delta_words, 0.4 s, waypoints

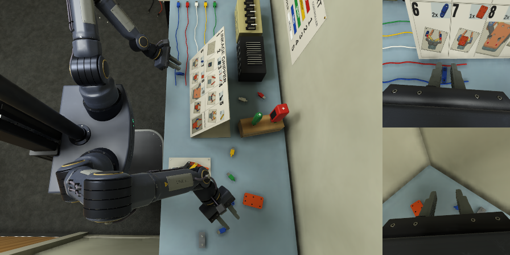R 130 896 -62, 55 60 -59, -73 0 -68, 39. L -73 1035 637, 70 71 -6, -9 0 -100, 17. Base. Camera 1917, -1 96 30, 100 1 0

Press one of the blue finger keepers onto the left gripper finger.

R right 16 down 78 away 43 tipnear 1 cw 12 L left 14 down 29 away 2 cw 1 B500500500
